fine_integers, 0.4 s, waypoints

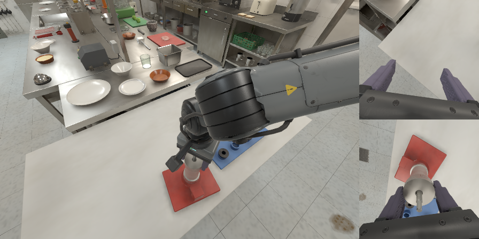R 371 -149 219, 0 0 -100, 82 58 0, 59. L 487 413 318, 44 -32 -84, -77 -62 -16, 94. Base. Camera 230 -33 616, 59 -28 -76, -43 -91 0
37081,-14890,21862,14437,27893,-6,5877,48725,41311,31791,26117,-13254,8534,9400,0,0,0

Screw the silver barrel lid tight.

37076,-14887,21861,18283,25539,-12,4767,48723,41311,31794,26118,-13254,8533,9400,-3,1,0
